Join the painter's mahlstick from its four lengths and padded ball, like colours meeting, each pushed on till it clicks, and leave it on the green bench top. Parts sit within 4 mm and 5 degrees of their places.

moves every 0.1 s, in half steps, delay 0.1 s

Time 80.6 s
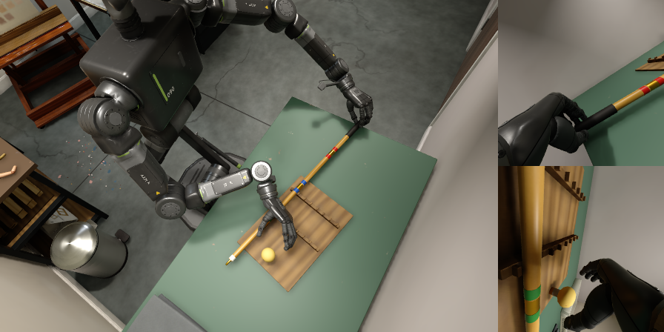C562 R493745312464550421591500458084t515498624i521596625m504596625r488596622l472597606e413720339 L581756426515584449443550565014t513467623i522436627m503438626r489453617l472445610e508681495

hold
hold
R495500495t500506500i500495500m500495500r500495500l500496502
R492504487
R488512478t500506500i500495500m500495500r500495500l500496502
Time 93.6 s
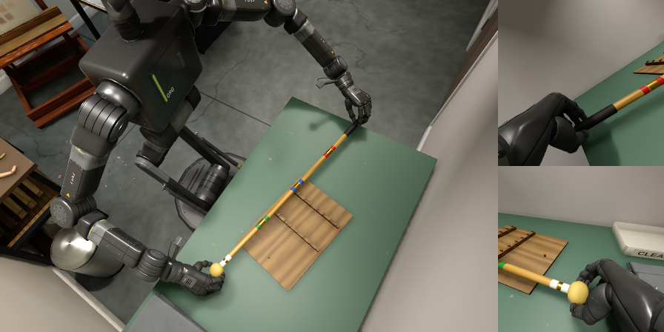C562 R442752290532587538570506429038t514520624i522573625m504573626r489544610l472584609e343700329 L576752426513586451442546567014t513467623i522436627m503438626r489453617l472445610e507676502

R415488498514500514500t501518496 L420486505514498514500
R410496496515500516500 L414496506515500516500
R418504497515500516500 L422506507515500516500
R439512498510500513500 L442518505510498513500
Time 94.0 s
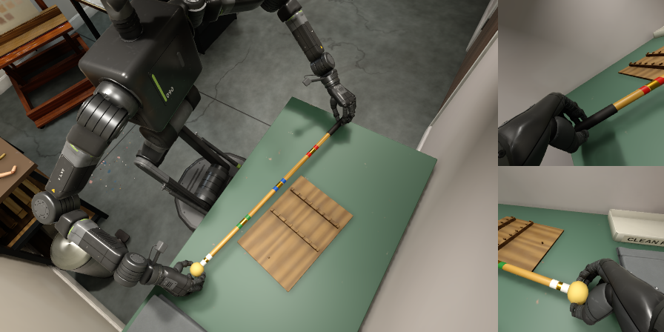C562 R425751290523585546569519430038t514520624i522573625m504573626r489544610l472584609e335692330 L558751426504592460438534571014t513467623i522436627m503438626r489453617l472445610e504670512

R459520497508500509500 L462530504508498509500
R479524497503500506500 L483538505
R492524499501500504500 L497536505501500504500
R500518500 L505528503
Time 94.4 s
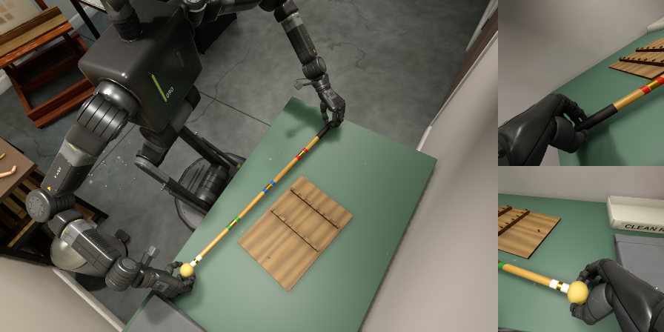C562 R420756290519585549568525431038t514520624i522573625m504573626r489544610l472584609e334692330 L553758427499593462436529571014t513467623i522436627m503438626r489453617l472445610e503673512

R502510498 L507518503
R500504498
L503502504
hold
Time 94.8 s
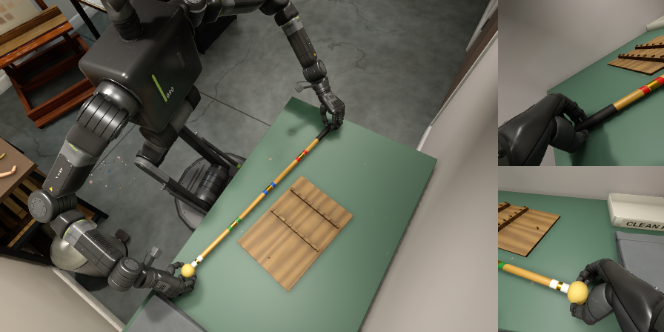C562 R420757290519585549568525431038t514520624i522573625m504573626r489544610l472584609e335693330 L553760427499593462436528572014t513467623i522436627m503438626r489453617l472445610e503674511

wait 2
R500502498 L505500503
R500506498 L505504503
R500508498 L505508503
R500508498 L505510503
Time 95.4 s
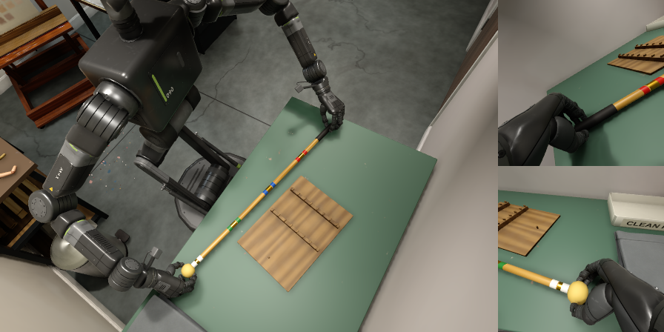C562 R420758290519585549568525431038t514520624i522573625m504573626r489544610l472584609e335693331 L553761427499593462436528572014t513467623i522436627m503438626r489453617l472445610e503675510

R498508498 L505510503
R500498500 L502498502
L502498502t503481493
hold
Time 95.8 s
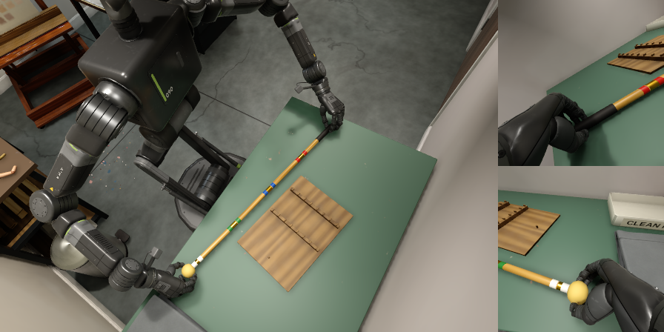C562 R420758290519585549568524431038t514520624i522573625m504573626r489544610l472584609e335693331 L553761427499593463436528571014t513466623i522436627m503438626r489453617l472445610e503675510

hold
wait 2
R498498498t500509498i499495499m500497499 L503498504t502490497i499507498m500506498
R497496496t500499500i500499500m500499500 Lt500499500i500501500m500501500
Ri500501500m500501500r500501500l500501500 L503496504t500501500i500499500m500499500r500499500l500499500
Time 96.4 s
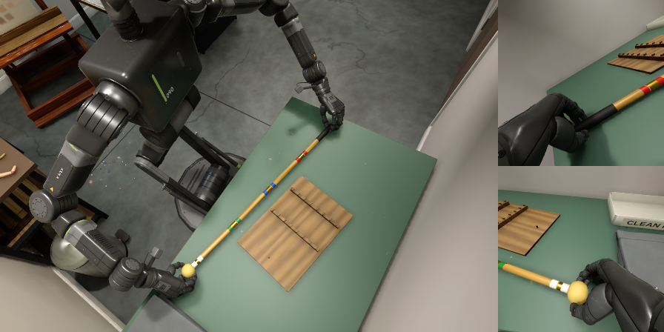C562 R420758290519585549568525431040t514519624i522573626m504574626r489544610l472584609e335693331 L553761427499593462436528571016t514467624i522436627m503437627r489453617l472445610e503675511

R499494496t500499500i500501500m500502500r500502500 L503496504t499501500i500498500m500498500r500498500l500498500
Rt500499500i500502500m500503500r499503501l500502500 Lt499501499i500498499m500498499r500497500l500497500
Rt500498500i500503500m500503500r499505502l500503500 L500496500t500502500i500497500m500497500r500496500l500496500
R499488496t500493500i499508500m500508500r498518507l500507499 L501486504t500508500i500492499m500493499r500486503l500492500
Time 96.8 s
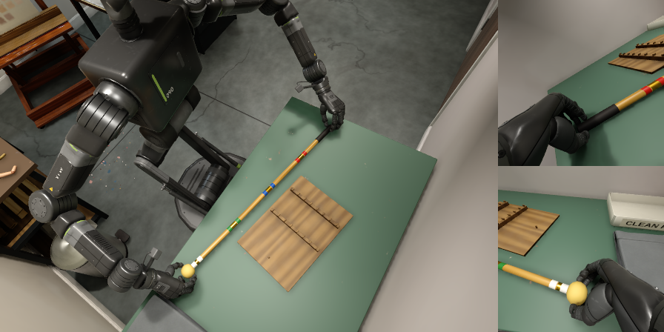C562 R420758289519585549568524431044t514517624i522575626m504576626r488546611l472586609e335693330 L553761428500593463436528571019t513469623i522434627m503435626r489451617l472443610e503674511

R496476488t500488500i499512500m500512499r498528509l500510497 L501474508t501513501i499490499m501489499r499481504l500485500
R493458481t501486500i499514500m500514499r498531508l500510496 L500454514t501512501i499491499r499484503l500482500
R492444475r499527504l501505498 L501440518i499496499r499485502
R492434475 L501436516r499490501l500493499
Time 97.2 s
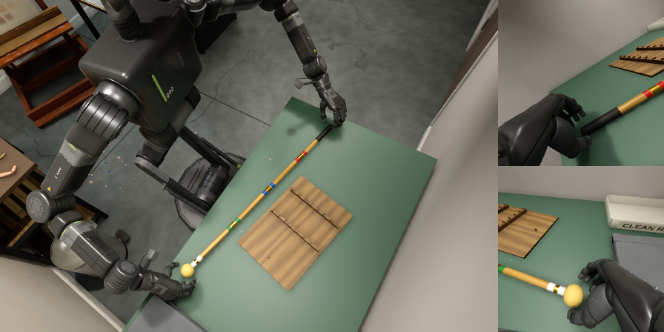C562 R418752287519585549568524431070t515505624i521589626m504590626r486577621l471596606e334690329 L553754430500593463436529571042t514481624i521423626m504425625r488432621l472425610e503667515

R492434477r501510500 L500444514
R495448485r502506500l501499500 L501464508
R498466490l501498501 L503480504
R501484496l500497501
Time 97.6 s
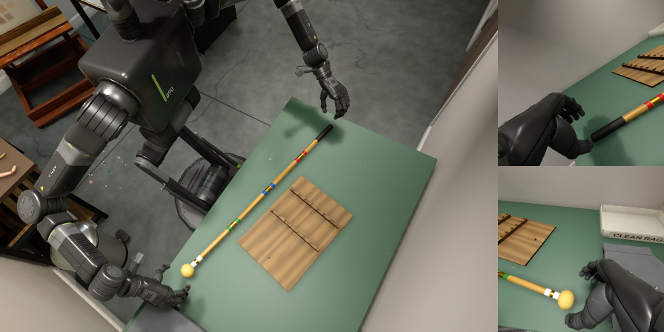C562 R417740282519585549568524431076t515501624i521592626m504592625r488592622l472597606e332686327 L553744432500593463436528571044t514483625i521424625m504424625r488424621l472421609e503660518

Rr500501500l500497501
Rl500498501 L500500500
hold
hold
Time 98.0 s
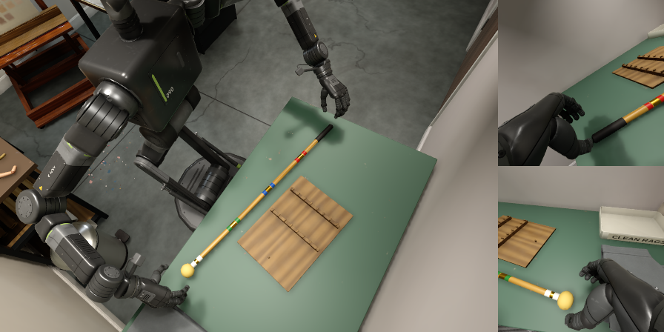C562 R417739282519585549568525431076t515501624i521592626m504592625r488593622l472595607e333686326 L553744432499593463436528571044t514483625i521423625m504424625r488424621l472421609e503660518

hold
hold
L504500501
hold
hold
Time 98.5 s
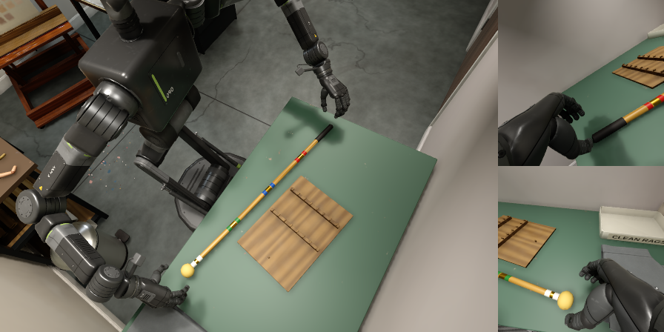C562 R417739282519585549568525431076t515501624i521592626m504592625r488593622l472594607e333686326 L553744432499593463436528571044t514483625i521423625m504424625r488424621l472421609e503659518

hold
hold
hold
hold
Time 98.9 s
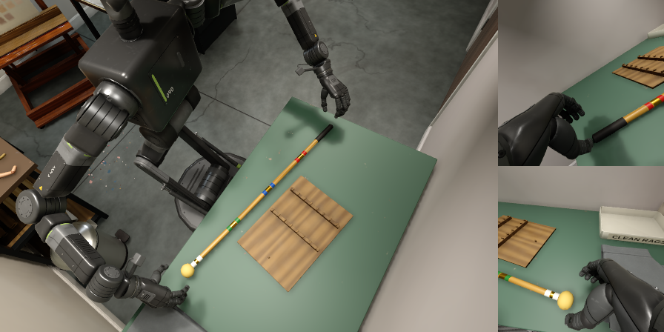C562 R417739282519585549568525431076t515501624i521592626m504592625r488593622l472594607e333686326 L553744432499593463436528571044t514483625i521423625m504424625r488424621l472421609e503659518

hold
hold
hold
